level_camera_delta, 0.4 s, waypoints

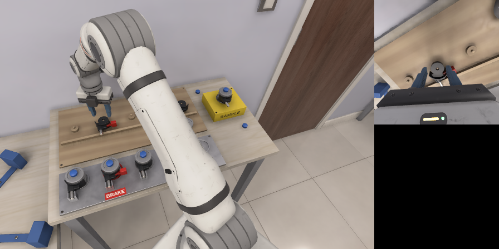R -291 652 594, 1 100 -1, 100 -1 -3, 48. Base. Camera 1594, 5 76 65, 100 -6 0

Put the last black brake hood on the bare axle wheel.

R501527499500500500500 B500500500
